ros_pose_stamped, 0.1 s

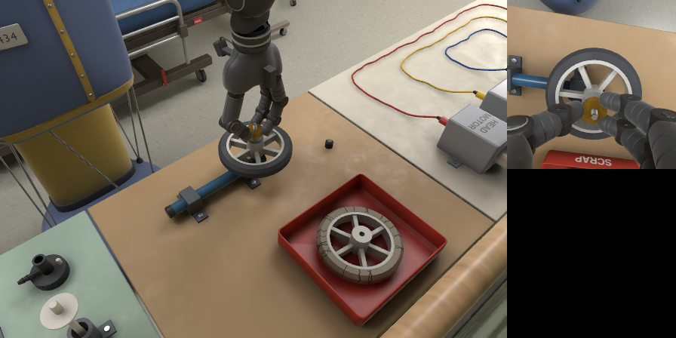R 607 221 882, -1 0 -100, -5 100 0, 16, tips 0 -20 175, 15 18 177, -15 18 177. Camera 1031 -122 1384, -52 41 -75, 64 76 -2
pose: {position: {x: 0.6071, y: 0.2210, z: 0.8820}, orientation: {x: 0.024, y: -1.000, z: 0.000, w: 0.003}}
gripper: {position: 0.0157}
thumb: {thumb_x: 0.0000, thumb_y: -0.0200, thumb_z: 0.1752}
index: {index_x: 0.0152, index_y: 0.0182, index_z: 0.1769}
middle: {middle_x: -0.0152, middle_y: 0.0181, middle_z: 0.1768}

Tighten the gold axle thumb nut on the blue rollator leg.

pose: {position: {x: 0.6059, y: 0.2214, z: 0.8822}, orientation: {x: -0.159, y: -0.987, z: -0.001, w: 0.003}}
gripper: {position: 0.0001}
thumb: {thumb_x: 0.0000, thumb_y: 0.0187, thumb_z: 0.1524}
index: {index_x: 0.0152, index_y: -0.0129, index_z: 0.1613}
middle: {middle_x: -0.0152, middle_y: -0.0114, middle_z: 0.1621}
